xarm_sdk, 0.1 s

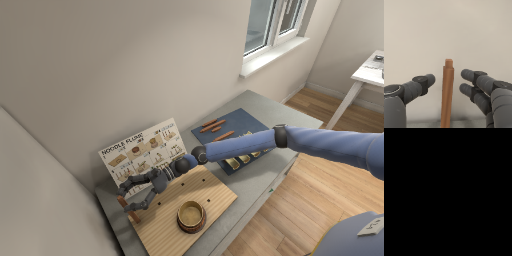R 696 331 1023, 6 100 0, 100 -6 0, 48, tips 0 -36 177, 15 34 178, -15 34 178. Base. Camera 279 275 1678, 59 -41 -69, -62 -78 -7
arm.set_servo_cartesian([695.5, 331.3, 1022.7, -134.3, -89.8, 40.8])
arm.set_gripper_position(266)
arm.move_thumb(0.0, -36.1, 176.6)
arm.move_index(15.2, 34.0, 177.8)
arm.move_middle(-15.2, 34.0, 177.7)
base.move(0.0, 0.0, 0.0)

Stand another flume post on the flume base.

arm.set_servo_cartesian([695.6, 331.4, 1022.6, -134.8, -89.8, 41.4])
arm.set_gripper_position(291)
arm.move_thumb(0.0, -38.0, 176.6)
arm.move_index(15.2, 36.0, 177.8)
arm.move_middle(-15.2, 36.0, 177.6)
base.move(0.0, -0.1, 0.0)
